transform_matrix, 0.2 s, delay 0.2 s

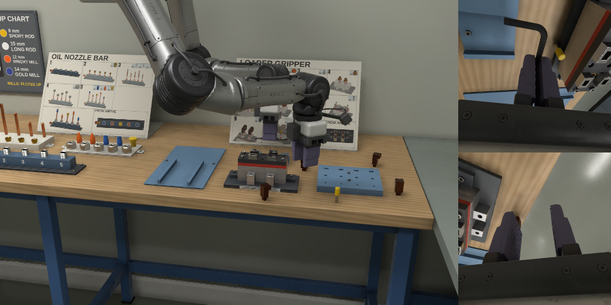R 475 -155 124, 0 0 -100, 57 -82 0, 38. L 365 65 99, 0 -20 -98, -2 -98 20, 5. Base. Camera 500 -1310 573, -17 92 -36, 98 18 0
right matrix: 0.819 0.574 0.000 0.475 0.574 -0.819 -0.003 -0.155 -0.001 0.002 -1.000 0.124; gripper: 0.038
left matrix: 1.000 -0.016 -0.005 0.365 -0.017 -0.979 -0.204 0.065 -0.001 0.204 -0.979 0.099; gripper: 0.005
base: 0.000 0.000 0.000

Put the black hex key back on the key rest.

right matrix: 0.820 0.572 0.001 0.475 0.572 -0.820 -0.001 -0.155 0.000 0.001 -1.000 0.124
left matrix: 1.000 -0.017 0.000 0.357 -0.017 -1.000 -0.008 0.099 0.000 0.008 -1.000 0.040; gripper: 0.000
